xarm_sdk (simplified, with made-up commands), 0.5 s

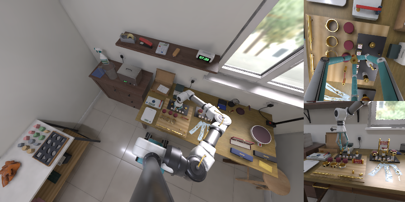R 535 -73 130, 0 0 -100, 93 -37 0, 18, tips 0 -16 198, 13 8 198, -13 8 199. Base. Camera 34 17 1256, 39 17 -91, 38 -92 0
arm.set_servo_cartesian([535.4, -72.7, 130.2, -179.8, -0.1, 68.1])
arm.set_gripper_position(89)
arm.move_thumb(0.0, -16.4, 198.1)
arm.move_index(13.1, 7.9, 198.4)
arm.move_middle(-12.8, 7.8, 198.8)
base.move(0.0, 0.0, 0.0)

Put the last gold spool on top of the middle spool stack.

arm.set_servo_cartesian([614.3, -108.6, 141.9, -180.4, -0.1, 68.1])
arm.set_gripper_position(17)
arm.move_thumb(0.0, 4.1, 190.5)
arm.move_index(-11.0, -8.4, 186.6)
arm.move_middle(12.2, -8.9, 186.8)
